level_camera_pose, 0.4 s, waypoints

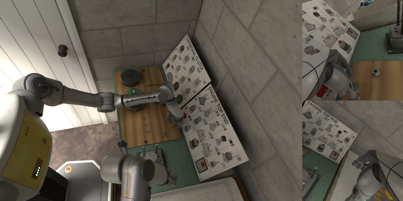R 31 730 167, 0 100 0, 100 0 7, 104, tips 9 -10 133, 25 112 135, 7 113 135, -11 113 131. L 150 1003 530, -10 99 -12, -73 1 68, 10, tips 17 -32 122, 18 -70 124, 7 -47 80, -11 -43 71. Base. Camera 1041, 2 82 57, 100 -2 0
R508683292500600500600500507104t500500500i500500500m500500500r500500500 L537751383490599488427501568010t500500500i500500500m500500500r500500500 B500500500

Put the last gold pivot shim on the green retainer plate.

L537757383490599488426501567011t500502499i500498499r500500499
